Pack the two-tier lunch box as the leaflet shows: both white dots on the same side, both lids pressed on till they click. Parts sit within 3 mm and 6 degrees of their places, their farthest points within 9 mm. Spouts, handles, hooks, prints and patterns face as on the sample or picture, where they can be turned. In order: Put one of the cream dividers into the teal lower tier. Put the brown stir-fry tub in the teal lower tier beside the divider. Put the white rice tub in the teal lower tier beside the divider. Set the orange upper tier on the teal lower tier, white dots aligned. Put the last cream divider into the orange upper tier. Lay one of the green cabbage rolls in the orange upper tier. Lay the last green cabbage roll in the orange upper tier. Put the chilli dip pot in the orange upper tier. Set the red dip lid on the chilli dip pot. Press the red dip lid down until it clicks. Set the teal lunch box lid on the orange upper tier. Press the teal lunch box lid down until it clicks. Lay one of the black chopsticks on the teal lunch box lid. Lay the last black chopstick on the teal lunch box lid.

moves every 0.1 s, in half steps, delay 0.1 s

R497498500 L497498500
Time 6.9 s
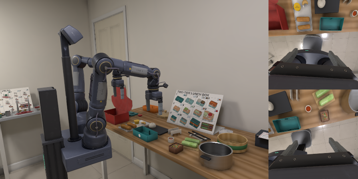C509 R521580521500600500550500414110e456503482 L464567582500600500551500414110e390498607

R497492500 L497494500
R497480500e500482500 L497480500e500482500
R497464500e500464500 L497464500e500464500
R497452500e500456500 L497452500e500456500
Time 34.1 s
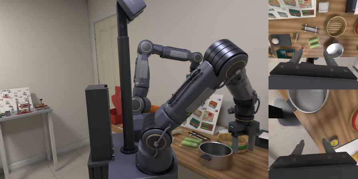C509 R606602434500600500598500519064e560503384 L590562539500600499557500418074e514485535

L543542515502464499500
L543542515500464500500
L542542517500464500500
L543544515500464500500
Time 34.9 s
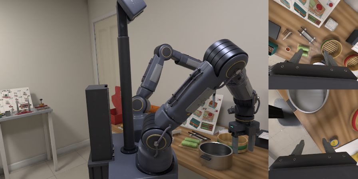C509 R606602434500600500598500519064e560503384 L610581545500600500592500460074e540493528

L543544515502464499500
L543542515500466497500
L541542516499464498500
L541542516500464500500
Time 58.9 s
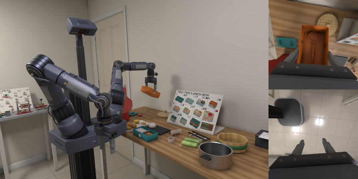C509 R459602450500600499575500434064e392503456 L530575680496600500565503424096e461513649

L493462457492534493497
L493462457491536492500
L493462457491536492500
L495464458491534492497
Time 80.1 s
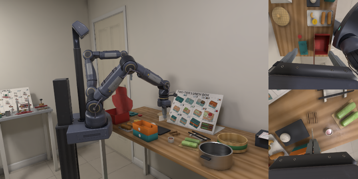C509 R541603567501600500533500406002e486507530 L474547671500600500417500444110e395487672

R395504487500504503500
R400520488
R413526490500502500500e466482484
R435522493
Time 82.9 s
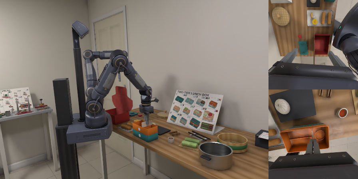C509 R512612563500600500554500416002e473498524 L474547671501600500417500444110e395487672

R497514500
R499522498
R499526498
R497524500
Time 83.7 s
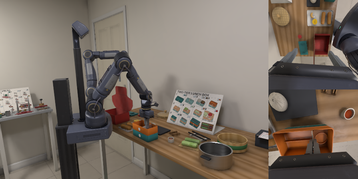C509 R512620563500600500557500418002e479502526 L474547671501600500417500444110e395487672

hold
R497500500
hold
R497500500500500500513
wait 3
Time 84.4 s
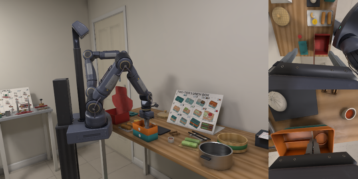C509 R512621563500600500557500418002e479502526 L474547671501600500417500444110e395487672

hold
hold
R499496498
R499484498
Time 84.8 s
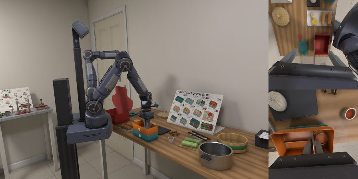C509 R512622563500600500557500418015e479502526 L474547671501600500417500444110e395487672

R499468498
R500450500
R502438499500502500500
R521440491500512500500
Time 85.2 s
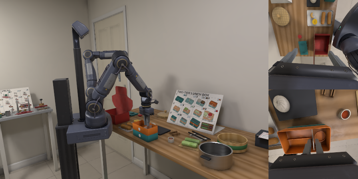C509 R512613563500600500557500418015e475499525 L474547671500600500417500444110e395487672

R542452482500522500526
R558474474500530500500 L499500498
R567494469500536500500
R570504469500538500500
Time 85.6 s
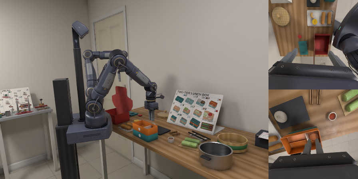C509 R522605559500600500541500409017e472498523 L474547671501600500417500444110e395487672

R570508469500538500500
R570514469499536498500
R570518469499536498500
R572520468502538499500e544540501
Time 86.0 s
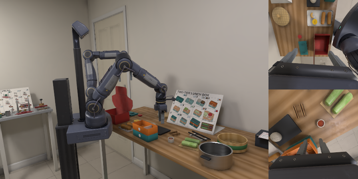C509 R538608552499600500514500401041e480503524 L474547671501600500417500444110e395487672

R570520469502538499500e544542501
R569520471499536498500e543544506
R569520471499536498500
R569520471499536498500
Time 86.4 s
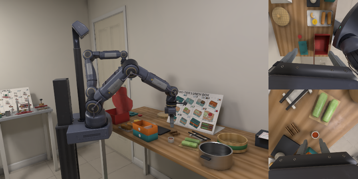C509 R554612546499600500485500401041e489512525 L474547670501600500417500444110e395487672

R570520469499536498500
R570520469500536500500
R569520471502536499500
R563518473500534497500
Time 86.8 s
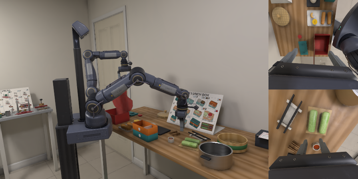C509 R570617539499600500458500409041e499524527 L474547670501600500417500444110e395487672

R557516475499530498500
R542510482499522498500
R528508487499514498500
R513502494499506498500
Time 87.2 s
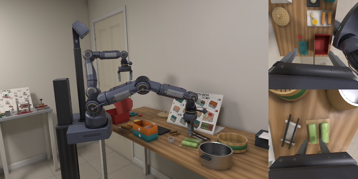C509 R581621534500600500441500419041e506538530 L474547670501600500417500444110e395487672

R502498499500502500500
hold
hold
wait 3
R496498501
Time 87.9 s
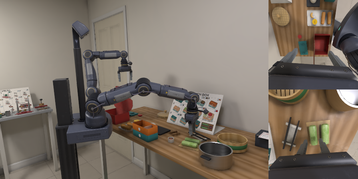C509 R582621534499600500440500420041e507541531 L474547670501600500417500444110e395487672

hold
hold
hold
R500510500
R499524498
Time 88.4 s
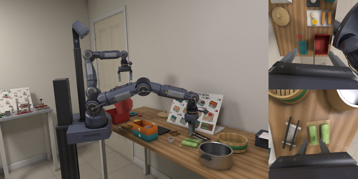C509 R582621534499600500440500420041e507541531 L474547670501600500417500444110e395487672

R499538496502498499500
R499542496
R499538498
R497530500499500498497
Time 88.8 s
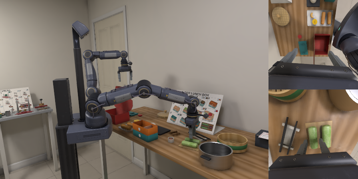C509 R583628533500600501440500420041e508545531 L474547670501600500417500444110e395487672

R497518500499500498496
R497508500
hold
R498498501500500500497
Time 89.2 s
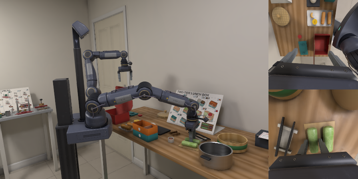C509 R583633533500600500440500420037e509547531 L474547670501600500417500444110e395487672

hold
R498498501500500500497
hold
R497498500
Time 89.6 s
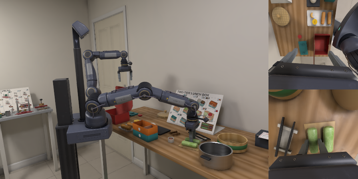C509 R583633533500600500440500420033e509548531 L474547670501600500417500444110e395487672

R497496500
R497484500
R497470500500500500497
R496450501500500500496
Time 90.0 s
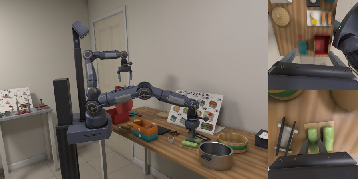C509 R583631533500600500440500420031e508547531 L474547670500600500417500444110e395487672

R489438506
R465436520500504500500
R438446537500508500500
R422454547500510500500
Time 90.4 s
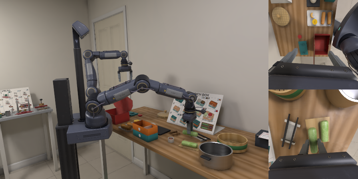C509 R578619536500600500439500421029e505536530 L474547670500600500417500444110e395487672

R415458550500510500500
R415462550500510500500
R415464550501510502500e450434502
R413462552501510502500e450438502
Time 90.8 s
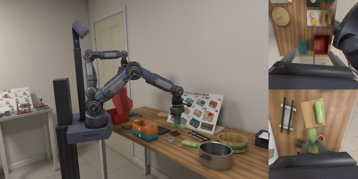C509 R560611547501600500433501426029e494516531 L474547671500600500417500444110e395487672

R415462550500510500500e449444507
R413464552498512501500
R413468552500512503500
R413476552501510502500
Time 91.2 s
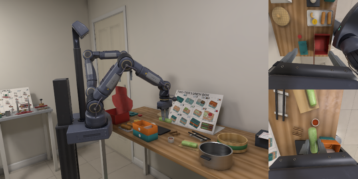C509 R541603559501600500427500432029e482503533 L473547671500600500417500444110e395487672

R412486553501510502500
R410498554500512500500
R413510552500512500500
R421518545501510502500
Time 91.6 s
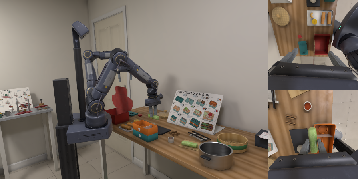C509 R522602571501600500421500438029e472495535 L473547671500600500417500444110e395487672

R433520538501508502500
R451518529
R467514519500504500500
R482508509
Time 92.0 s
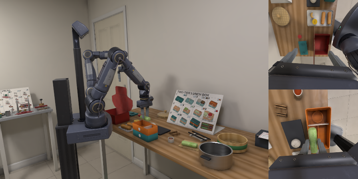C509 R509606578500600500418500442029e469493539 L474547671500600500417500444110e395487672

hold
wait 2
R499498498
hold
R500498497
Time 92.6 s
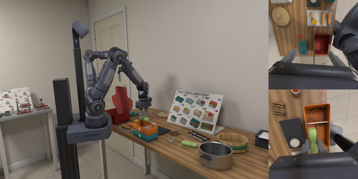C509 R508607579500600500418500443029e469493540 L474547671501600500417500444110e395487672

hold
hold
hold
R493512498500498500500
R489524496
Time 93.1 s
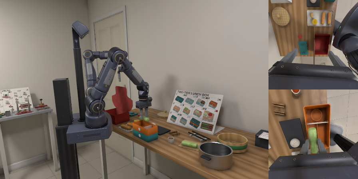C509 R508607579500600500418500443029e469493540 L474547671501600500417500444110e395487672

R492534496
R496536498
R499534498
R499526498
